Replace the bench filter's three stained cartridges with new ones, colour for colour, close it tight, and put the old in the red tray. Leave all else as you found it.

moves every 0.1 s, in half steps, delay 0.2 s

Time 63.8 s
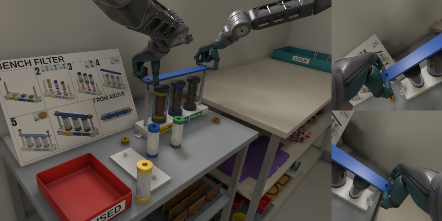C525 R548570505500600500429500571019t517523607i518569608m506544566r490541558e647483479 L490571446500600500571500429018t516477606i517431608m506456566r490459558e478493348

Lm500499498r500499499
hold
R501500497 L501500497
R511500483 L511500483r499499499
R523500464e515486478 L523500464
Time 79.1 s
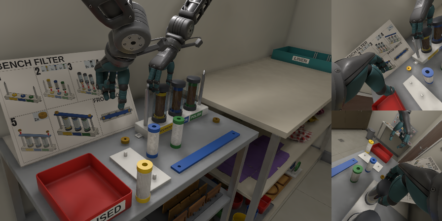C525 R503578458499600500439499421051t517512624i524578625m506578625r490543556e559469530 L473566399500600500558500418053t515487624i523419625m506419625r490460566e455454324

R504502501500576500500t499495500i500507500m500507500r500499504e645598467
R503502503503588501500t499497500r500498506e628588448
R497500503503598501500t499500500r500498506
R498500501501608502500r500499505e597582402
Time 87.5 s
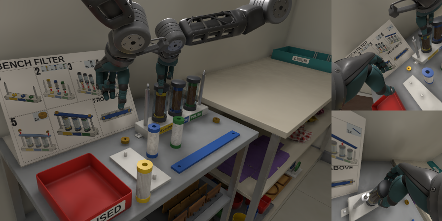C525 R503578459500600500501500600057t515507625i524580625m507580626r490540566e584505468 L473566400500600500558500418053t515487624i523419625m506419625r490460566e455454324

R497498499499386498500t503543489i498482496m499482494e547484619
R499498503499382498500t503548484i498477495m499478493r500500497
R499498504499382498500t502544486i498478495m499479493r500500497e519460631
R499498504499382498500t501542487r500500497
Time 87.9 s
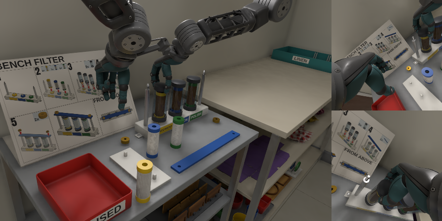C525 R503578459500600500436500577049t517513625i524577625m506577625r490540563e592504485 L473566399500600500558500418053t515487624i523419625m506419625r490460566e455454324

R499498504499382498500t500534491i498483497m500483496r500500497e480440624
R499498503499382498500t498526495i499487498m501487497r500501497
R497496503497388499500t497518497i499491499m501491498r500501497e424420608
R498498505497396497500t497513498i499493499m500493499e402416590
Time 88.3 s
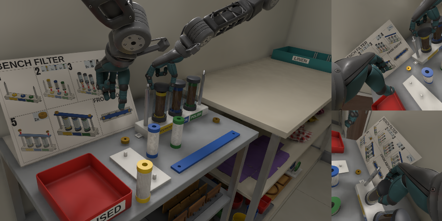C525 R503577459500600501400500505049t517513625i524577625m506577625r490540559e593495510 L473566399500600500558500418053t515487624i523419625m506419625r490460566e455454324

R497496503499404496500t498510499i499495500m500495499r500501498e384412569
R496496501499414498500t498509499m500494499
R496496506499430498500t498507499i500496499m500496499r500501500
R494496508499458498500t500502500i500499500m500499500r500500501
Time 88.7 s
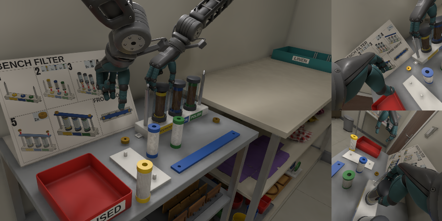C525 R503577458500600500421500438051t516512625i524578625m506578625r490542556e576480527 L473566400500600500558500418053t515487624i523419625m506419625r490460566e455454324

R494496506501492497500t500499500i500502500m500502500r500499501
R498498501500530500500t500497500i500503500m500503500e566546500
R502500499500560500500t500494500i500506500m500506500r500499501
R504504501500582500500t500495500i499506500m500506500r500499504e642600464
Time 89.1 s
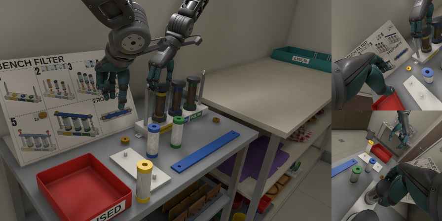C525 R503577458500600500437500423054t516510625i524580626m507579625r490541557e557467531 L473566400500600500558500418053t515487624i523419625m506419625r490460566e455454324

R499502503502594499500t499498500r500499506e622588442
R494500502501606504500t499501500r500499506e605584418
R498500501501614504500r500500504
R500500500501620504500t500502500r500500503e565574384
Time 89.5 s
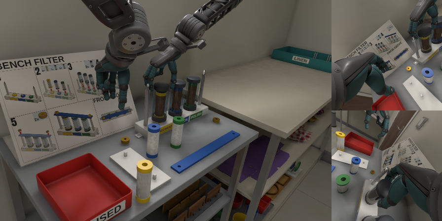C525 R503577459501600500405501469065t515506625i523586625m507585625r490540562e582484525 L473566400500600500558500418053t515487624i523419625m506419625r490460566e455454324

R498500501501620504500
R498500501501620504500e506552375
R501500497501620502500
R499500498501620502500e460530381
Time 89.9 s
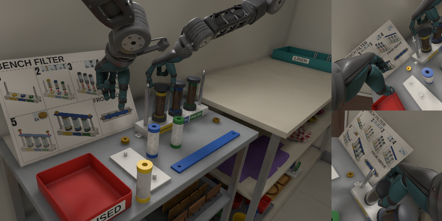C525 R503577460500600500412500548063t515508625i523586625m507586625r490540566e595499503 L473566400500600500558500418053t515487624i523419625m506419625r490460566e455454324

R501500497501620502500t500501500i500498500m500498500
R497498499503610501500t500504500i500495500m500495500e442510397
R501500496502594499500t500499500
R499498498502562499500i500495500m500495500
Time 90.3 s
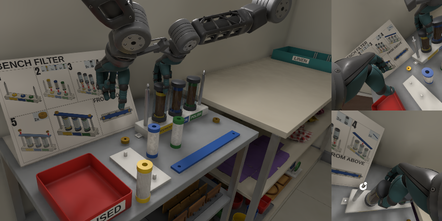C525 R504578460499600499476501597062t515507625i523585625m507585625r490540566e590505480 L473566400500600500558500418053t515487624i523419625m506419625r490460566e455454324

Rt500501500i500499500m500499500
R500500500500506500500t501515499i500494500m500494499r500501499
Rt500501500i500499500m500499500r500501500
Rt500506500i500497500m500497500
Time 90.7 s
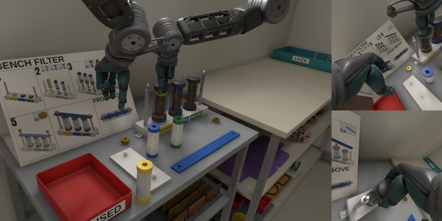C525 R504578460500600500512500599056t515509625i523580625m507580625r490540566e583505467 L473566400500600500558500418053t515487624i523419625m506419625r490460566e455454324

Rt502525496i499488498m499488497r500500498
Rt504542489i498480496m499480494r500500497
Rt504544487i498479495m499480493
R498498501t504540489m500479494r500500497
Rt503533492i499483496m500483495r500500497
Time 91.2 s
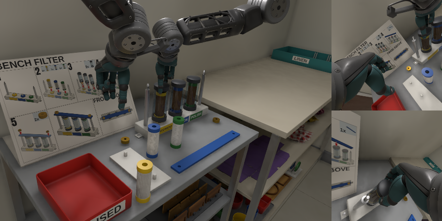C525 R504578459500600500512500599049t515513624i523577625m506577625r490541564e582505467 L473566400500600500558500418053t515487624i523419625m506419625r490460566e455454324

Rt502525495i499487498m501487497
Rt501518497i499490499m500490498r500500497
Rt501514498i499493499m500492498
R498500501500492500500t500509499i500496499m500495499
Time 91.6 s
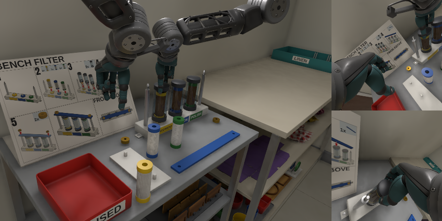C525 R504578459500600500512500599049t515512625i524577625m506577625r490541560e582505467 L473566400500600500558500418053t515487624i523419625m506419625r490460566e455454324

R498498501500468500500t500502500i500499500m500499500r500500501
R498498501500440500500t500507500i500498500r500499508
R498498501500412500500t501516499i500494500m500494499r500500506e541498585
R498498501500396500500t502528495i499488498m500489497r500501501
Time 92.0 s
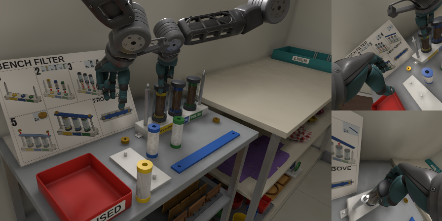C525 R504578459500600500503500600052t515511624i524577625m506578625r490541558e584505469 L473566400500600500558500418053t515487624i523419625m506419625r490460566e455454324

R499498503499388498500t503538490i498482496m500483494r500500497e538478620
R499498503499386498500t503536491i498484496m500484495r500500497
R499498503499386498500t502532493i499486497m500486496r500500497e514458622
R499498503499386498500t501528494i499488498m500488497r500500497
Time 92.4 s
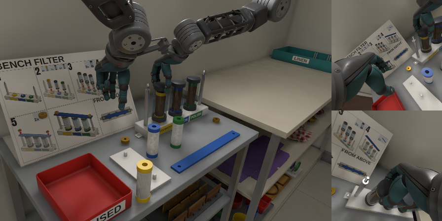C525 R503577459500600500440500580049t515513624i524576626m506577625r490541562e592504488 L473566399500600500558500418053t515487624i523419625m506419625r490460566e455454324

R497496503499386498500t500524496i499490499m500490498r500501497e476440617
R497496503499386498500t499519497i499492499m500493498r500501497
R497496503497390499500t499515498i499494499m501494498e420420603
R497496503497396499500t498512499i499495499m501495499r499501498
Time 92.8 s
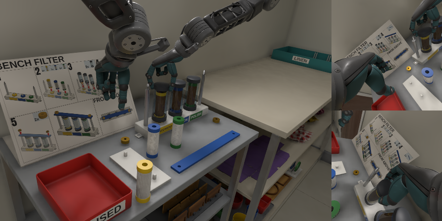C525 R503577459500600501401500512049t516513625i524577625m506577625r490541558e592494511 L473566400500600500558500418053t515487624i523419625m506419625r490460566e455454324

R495496504499410498500t498513499i499493499m500494499e383410565
R495496504499428498500t499512499i499494499m500494499r500501500
R494496506499456498500t500504500i500498500m500498500r501500501
R494496506499486498500t500499500i500501500m500501500r501499501
